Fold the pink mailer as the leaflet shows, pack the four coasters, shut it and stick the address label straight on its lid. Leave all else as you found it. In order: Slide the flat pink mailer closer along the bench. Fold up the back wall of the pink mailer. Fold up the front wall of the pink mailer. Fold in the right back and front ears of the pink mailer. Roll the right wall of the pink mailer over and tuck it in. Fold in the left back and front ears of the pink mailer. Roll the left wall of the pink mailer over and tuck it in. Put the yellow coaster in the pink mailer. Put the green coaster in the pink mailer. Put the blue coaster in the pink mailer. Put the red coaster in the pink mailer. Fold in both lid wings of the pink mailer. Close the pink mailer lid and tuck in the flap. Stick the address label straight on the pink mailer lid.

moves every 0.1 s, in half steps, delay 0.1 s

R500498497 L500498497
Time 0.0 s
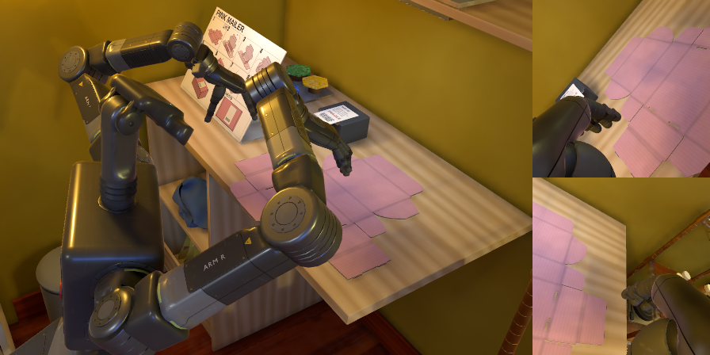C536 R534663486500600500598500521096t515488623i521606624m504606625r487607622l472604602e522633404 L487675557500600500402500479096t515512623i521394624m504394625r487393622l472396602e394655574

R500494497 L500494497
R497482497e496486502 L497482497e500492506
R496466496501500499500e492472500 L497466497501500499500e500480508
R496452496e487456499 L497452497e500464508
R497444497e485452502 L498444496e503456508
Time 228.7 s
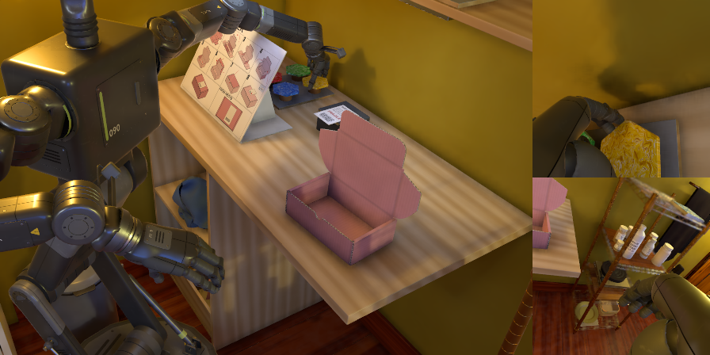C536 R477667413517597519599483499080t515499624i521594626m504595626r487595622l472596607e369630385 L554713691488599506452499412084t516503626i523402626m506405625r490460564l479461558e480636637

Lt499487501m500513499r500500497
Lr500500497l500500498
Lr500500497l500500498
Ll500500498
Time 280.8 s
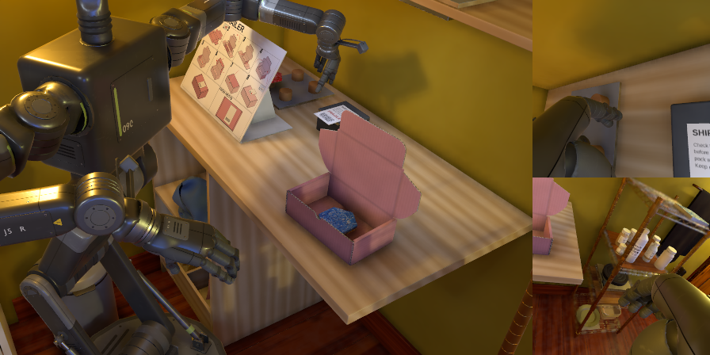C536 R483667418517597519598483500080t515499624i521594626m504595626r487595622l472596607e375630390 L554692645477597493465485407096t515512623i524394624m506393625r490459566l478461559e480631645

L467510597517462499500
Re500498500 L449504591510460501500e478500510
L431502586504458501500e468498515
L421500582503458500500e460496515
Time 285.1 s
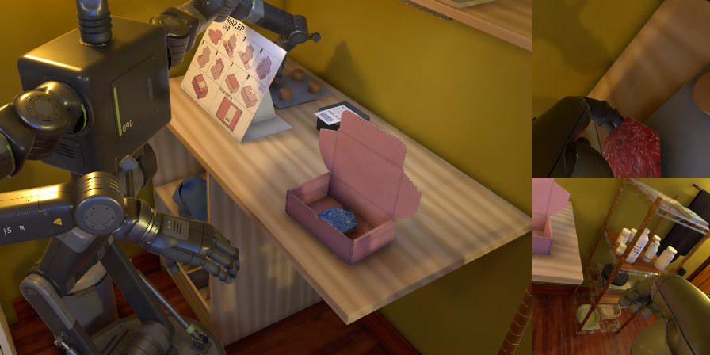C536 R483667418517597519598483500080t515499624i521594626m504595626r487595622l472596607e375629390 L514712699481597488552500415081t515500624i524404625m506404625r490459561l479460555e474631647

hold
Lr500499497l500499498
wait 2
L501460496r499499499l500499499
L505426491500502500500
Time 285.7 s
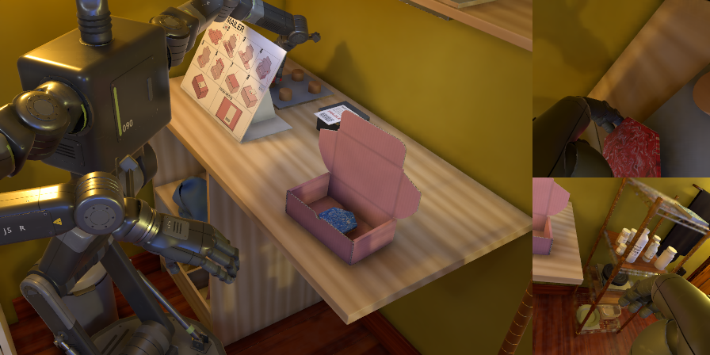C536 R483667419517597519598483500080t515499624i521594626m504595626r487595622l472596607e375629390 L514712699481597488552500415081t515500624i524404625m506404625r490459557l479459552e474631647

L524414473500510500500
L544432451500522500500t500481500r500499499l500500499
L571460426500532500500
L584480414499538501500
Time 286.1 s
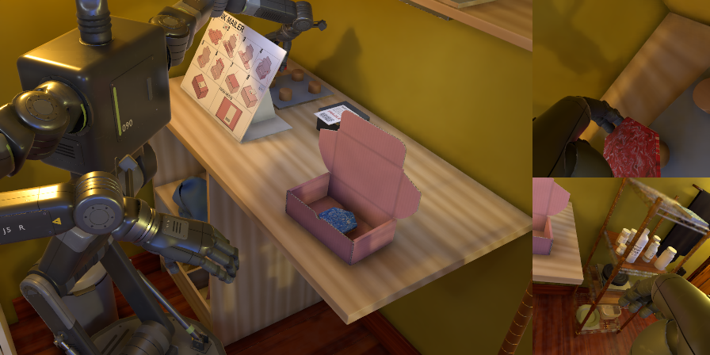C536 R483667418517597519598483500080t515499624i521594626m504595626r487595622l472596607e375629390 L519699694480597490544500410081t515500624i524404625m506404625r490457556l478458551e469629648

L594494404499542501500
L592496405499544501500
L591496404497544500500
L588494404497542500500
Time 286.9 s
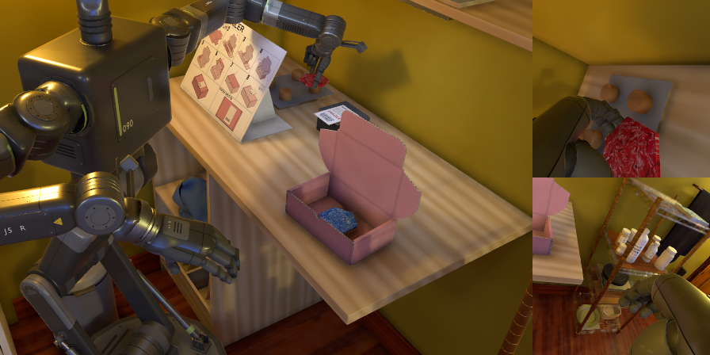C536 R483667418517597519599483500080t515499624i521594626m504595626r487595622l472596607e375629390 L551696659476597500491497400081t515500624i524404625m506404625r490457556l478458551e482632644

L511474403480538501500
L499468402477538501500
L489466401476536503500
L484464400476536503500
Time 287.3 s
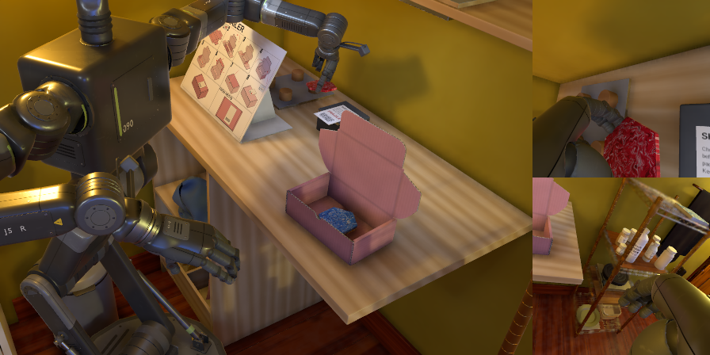C536 R483668418517597519599483500080t515499624i521594626m504595626r487595622l472596607e375629390 L553691641475597494466486407081t515500624i524404625m506404625r490457556l478458551e482631644

L481466400476536503500
L479470401476538503500
L476474401478538504500
L470480404481538507500
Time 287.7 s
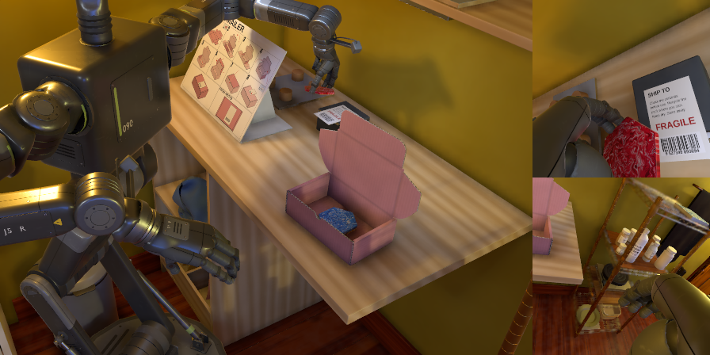C536 R483668418517597519599483500080t515499624i521594626m504595626r487595622l472596607e375629390 L549685622471595487445472421081t515500624i524404625m506404625r490457556l478458551e479630645

L465484407485540508500
L461490409489542509500
L457496410492542509500
L452500412494542510500
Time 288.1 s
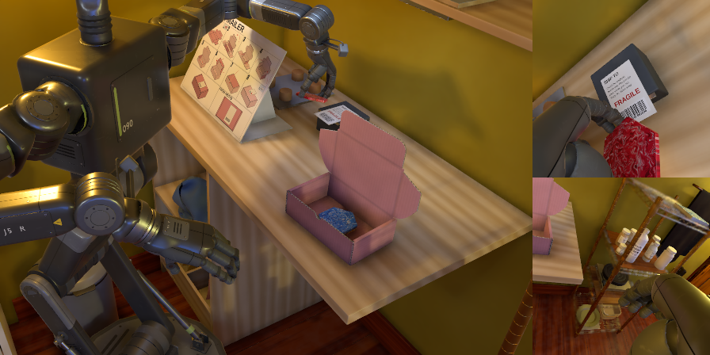C536 R483668418517597519599483500080t515499624i521594626m504595626r487595622l472596607e375629390 L542683605463592487429463441081t515500624i524404625m506404625r490457556l478458551e479630645

L451502414495542512500
L451500414494542510500
L451500411494542510500
L451500411494542510500
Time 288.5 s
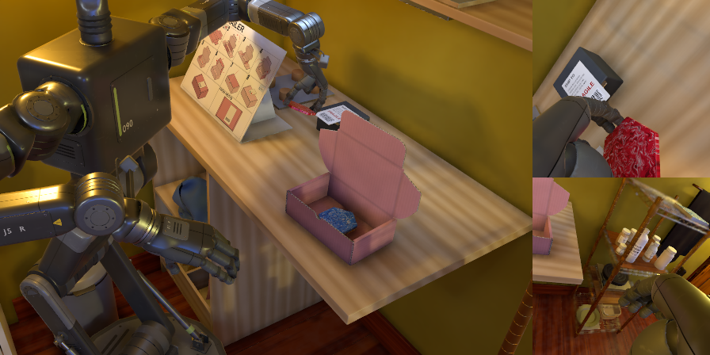C536 R483668418517597519599483500080t515499624i521594626m504595626r487595622l472596607e375629390 L532683589454589496418456464081t515500624i524404625m506404625r490457556l478458551e482631644

Re500502500 L448500411494542510500e543504476
L450500412494542510500
L450500412494542510500
L450504412494542513500
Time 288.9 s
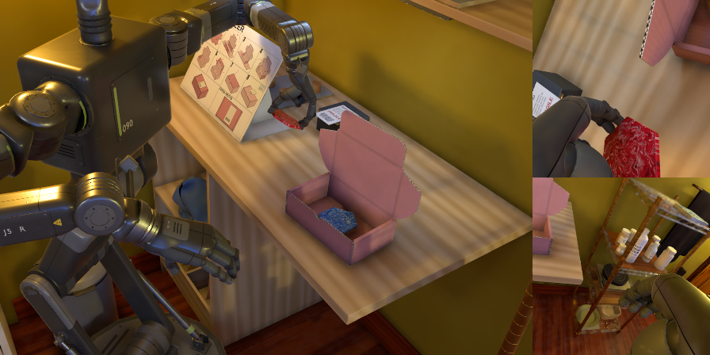C536 R483667418517597519598483500080t515499624i521594626m504595626r487595622l472596607e375629390 L522683573449586506414450489081t515500624i524404625m506404625r490457556l478458551e490632640

L457504413492542512500
L467504414494542510500
L484504419495540503500e562504448
L498506424493538496500
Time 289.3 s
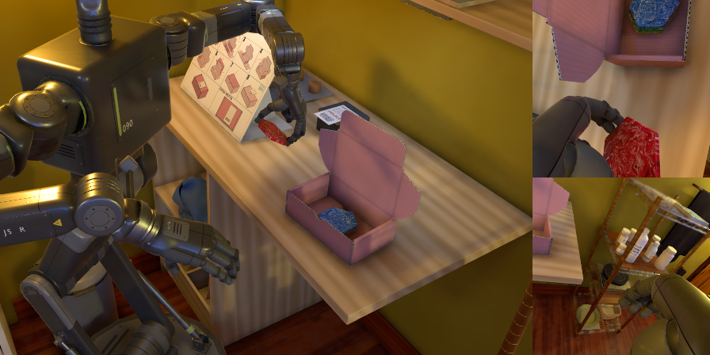C536 R483668418517597519599483500080t515499624i521594626m504595626r487595622l472596607e375629390 L514684557447583518418444514081t515500624i524404625m506404625r490457556l478458551e502634631

L517508427491536486500
L531512432490534478500
L547514435490532472500
L557516439490530469500
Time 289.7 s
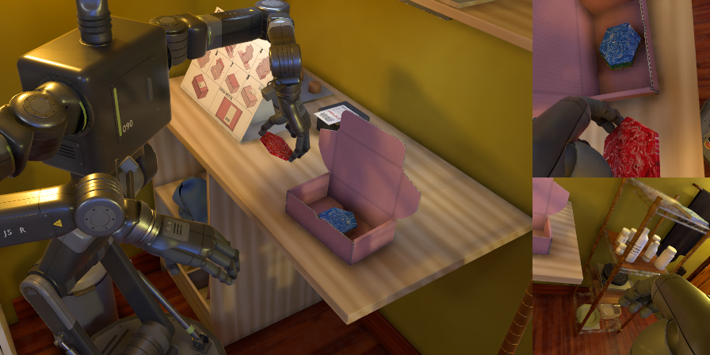C536 R483668418517597519599483500080t515499624i521594626m504595626r487595622l472596607e375630390 L518686544460588525419453536081t515500624i524404625m506404625r490457556l478458551e511635621

L564516440490530469500
L566518441488530471500
L566518441488530471500e518510471
L566518441487532470500
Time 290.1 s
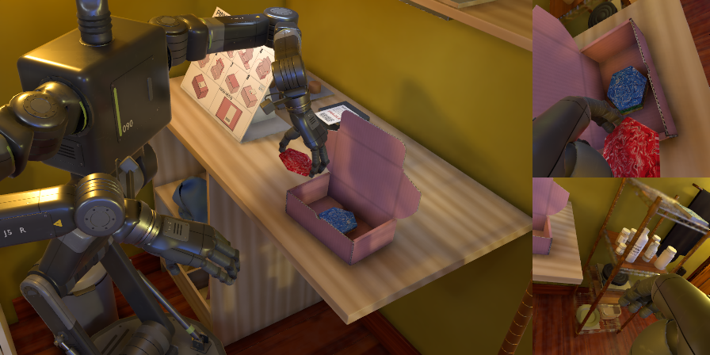C536 R483668418517597519599483500080t515499624i521594626m504595626r487595622l472596607e375630390 L531690532482595524421471555081t515500624i524404625m506404625r490457556l478458551e517638614

L566516441488532468500
L565520442490532469500
L562524445490530469500
L560534451490528472500
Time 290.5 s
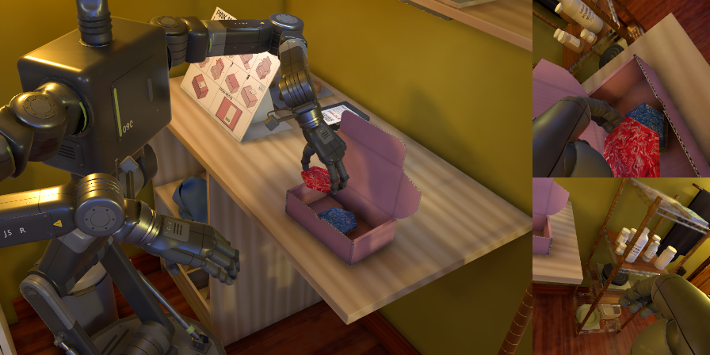C536 R483668418517597519599483500080t515499624i521594626m504595626r487595622l472596607e375630390 L544694520505598519431489572081t515500624i524404625m506404625r490457556l478458551e520640608

L552564460492520479500
L541590472e504542474
L523584486e503534479
L511556497
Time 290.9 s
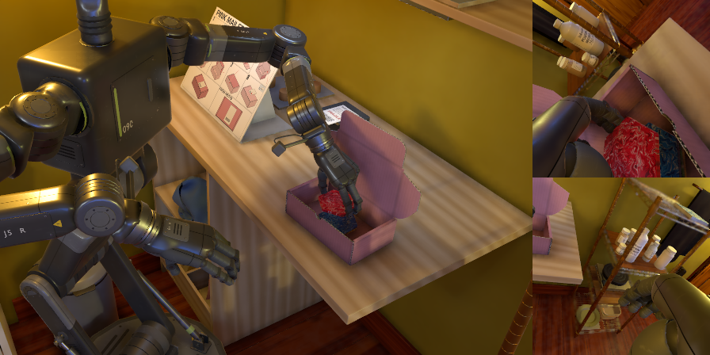C536 R483668418517597519598483500080t515499624i521594626m504595626r487595622l472596607e375630390 L554706512518597514439500579081t515500624i524404625m506404625r490457556l478458551e521647604

L501536501
L497530503
L497520503
hold
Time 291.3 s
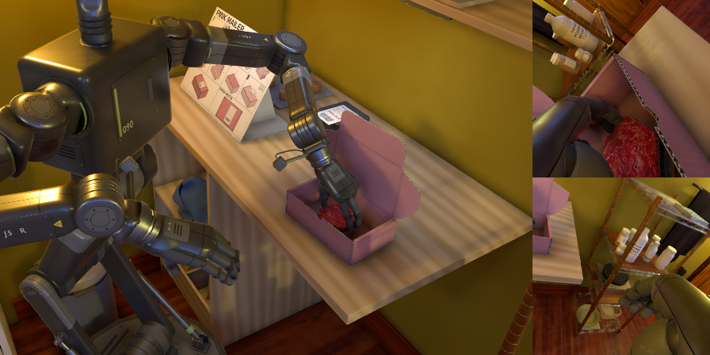C536 R483668418517597519599483500080t515499624i521594626m504595626r487595622l472596607e375630390 L554714512518597514439500579081t515500624i524404625m506404625r490457556l478458551e521651602

hold
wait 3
L499498504
hold
L499498504
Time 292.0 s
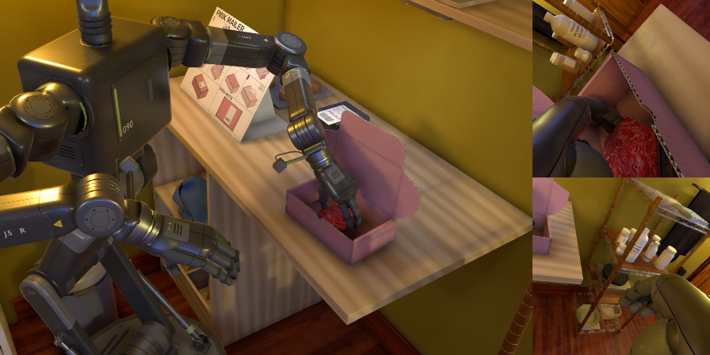C536 R483668418517597519599483500080t515499624i521594626m504595626r487595622l472596607e375630390 L554715512518597514439500579081t515500624i524404625m506404625r490457556l478458551e521651602

hold
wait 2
L500500503t501490501i500506501m500505500
Lt500499500i500501500m500501500
Lt500501500i500499500m500499500
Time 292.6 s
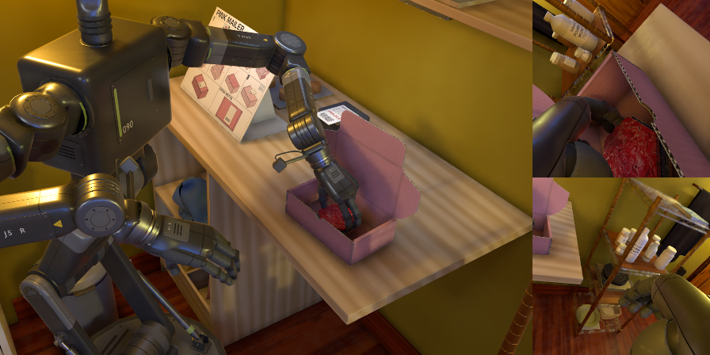C536 R483668418517597519599483500080t515499624i521594626m504595626r487595622l472596607e375630390 L554715512518597514439500579082t515501624i524404625m506404625r490457556l478458551e520651602

Lt500501500i500498500m500498500
Lt500501500i500498500m500498500
Lt500502500i500497500m500497500
Lt500508500i500494500m500493500r500502502l500501501
Lt500508499i500494499m500493500r500503504l501502505
Lm500496500r500502506l500501504
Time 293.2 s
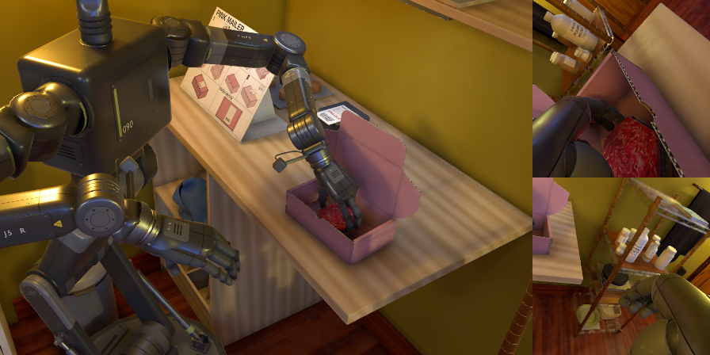C536 R483668418517597519599483500080t515499624i521594626m504595626r487595622l472596607e375630390 L554715512518597514439500579093t515507624i524398625m506399625r490458556l478459551e520651602

Ll501502504
Lr500500502l501501504
Lr500500502l501501504
Lr500500502
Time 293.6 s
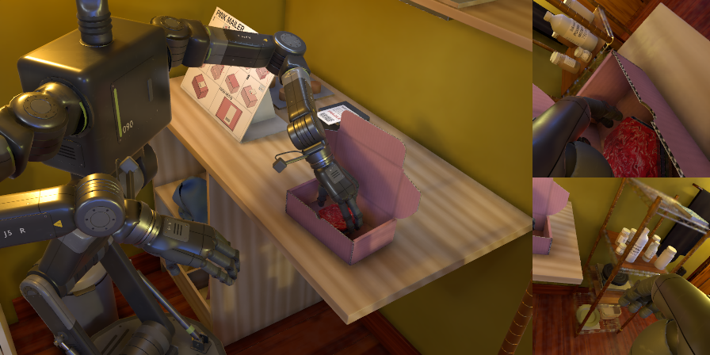C536 R483668418517597519599483500080t515499624i521594626m504595626r487595622l472596607e375630390 L554715512518597514439500579096t515511623i524395624m506395625r490460562l479461557e520651602

Lr500500502
Lr500500502
Lr500500502
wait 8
L499476501
L496432499
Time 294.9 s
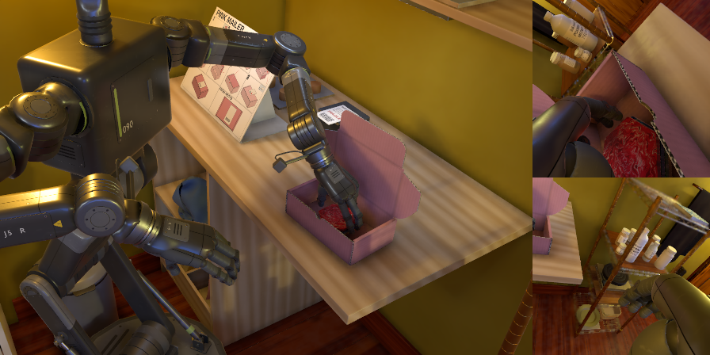C536 R483668418517597519599483500080t515499624i521594626m504595626r487595622l472596607e375630390 L554715512518597514439500579096t515512623i524395624m506395625r490460566l479461559e520651602

L491398498497498500500
L479392497493494502500
L466408499486488504500
L455430500478480507500e493480520
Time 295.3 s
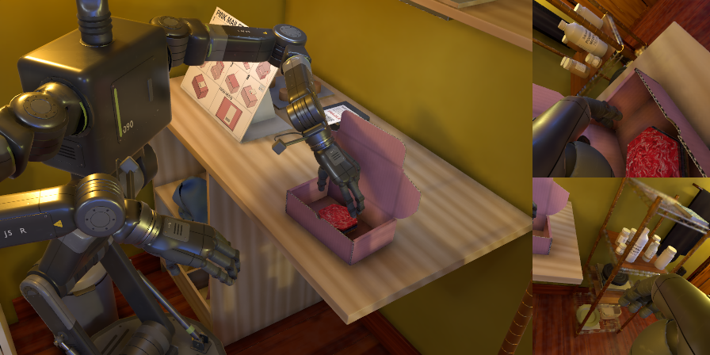C536 R483668418517597519599483500080t515499624i521594626m504595626r487595622l472596607e375630390 L552700512518598512438502578096t515512623i524395624m506395625r490460566l479461559e521646604

L449448500471474509500
L445458502468472509500
L453468501472476507500
L470482500
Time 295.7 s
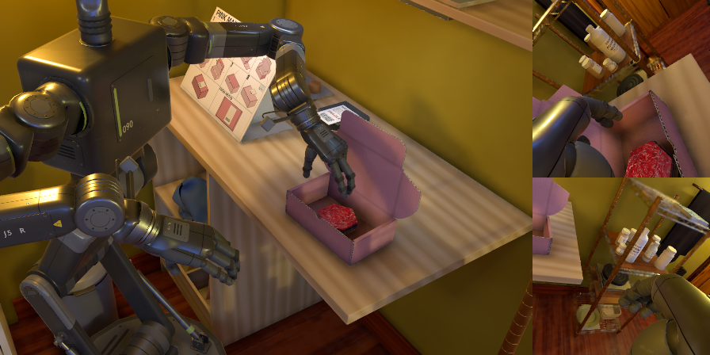C536 R483668418517597519599483500080t515499624i521594626m504595626r487595622l472596607e375630390 L543689511513599498426511567096t515512623i524395624m506395625r490460566l479461559e519644609

hold
hold
L501500501
hold
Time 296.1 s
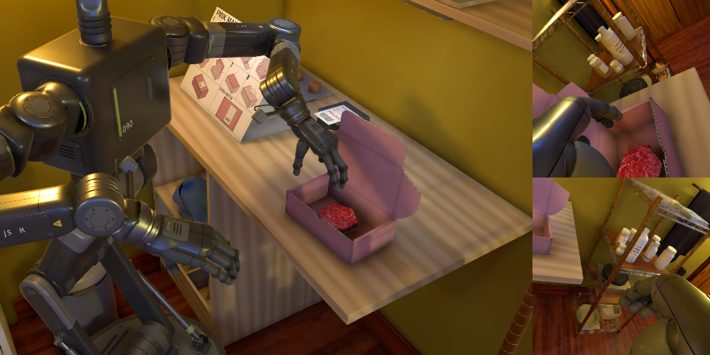C536 R483668418517597519599483500080t515499624i521594626m504595626r487595622l472596607e375630390 L539686511511599491422514561096t515512623i524395624m506395625r490460566l479461559e518644610

hold
hold
B503496505
B512487516
B524475532
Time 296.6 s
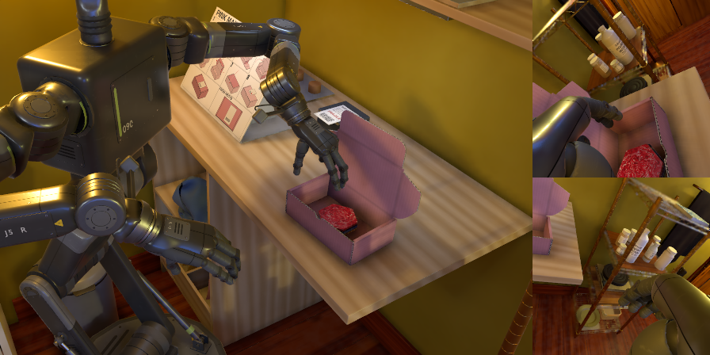C536 R484667418517597519598483501080t515499624i521594626m504595626r487595622l472596607e376630389 L539686511511599491422514561096t515512623i524395624m506395625r490460566l479461559e518644610

B533466544
B537461550
B537462549
B531467542
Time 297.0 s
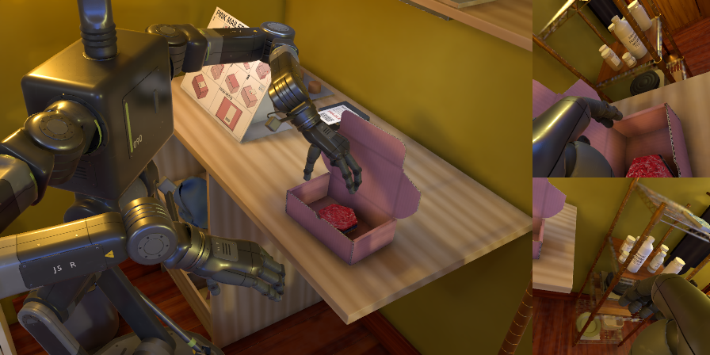C536 R504668407514597522598483513080t515499624i521594626m504595626r487595622l472596607e397630369 L548687506512599493415514551096t515512623i524395624m506395625r490460566l479461559e514644603

B521478528
B509490513
B501496509
B498493517
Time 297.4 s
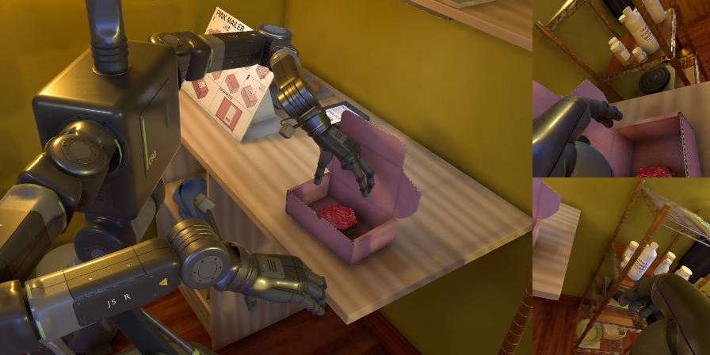C536 R516668403512597523597483520080t515499624i521594626m504595626r487595622l472596607e416630354 L552687505512599494412513545096t515512623i524395624m506395625r490460566l479461559e510644599

B499486530
L503498487500500500500 B500479543
L506500484 B500473553
B500467563
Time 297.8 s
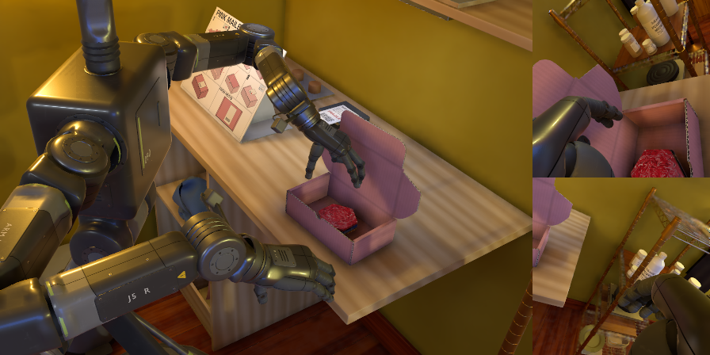C536 R521667406511597523594483529080t515499624i521594626m504595626r487595622l472596607e424630348 L548686511513599495408514536096t515512623i524395624m506395625r490460566l479461559e501644599

B501464571
B501462577
B501460581
B501459582
